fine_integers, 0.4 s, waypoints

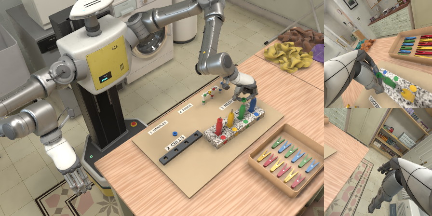R 553 -454 249, 0 0 -100, 98 -17 0, 104, tips 9 -10 133, 25 112 135, 7 113 135, -11 113 131. L 717 258 163, 4 4 -100, -64 -77 -5, 8, tips 17 -31 122, 19 -64 123, 7 -47 73, -11 -45 65. Base. Camera 1128 -572 1076, -51 45 -73, 70 71 -6
55309,-45396,24908,-24039,-20166,-15,10370,876,-996,13307,2489,11225,13492,652,11269,13534,-1138,11309,13134,71748,25815,16326,-29061,10557,-305,795,1655,-3141,12194,1862,-6431,12316,690,-4681,7307,-1061,-4476,6467,0,0,0

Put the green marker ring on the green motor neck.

55319,-45364,24912,-23945,-20272,-31,10370,876,-993,13308,2491,11221,13493,655,11266,13535,-1140,11305,13136,71782,25860,16096,-29249,10625,-361,401,1640,-3433,12170,1883,-6183,12220,685,-4682,7298,-1057,-4446,6536,4,-23,-2
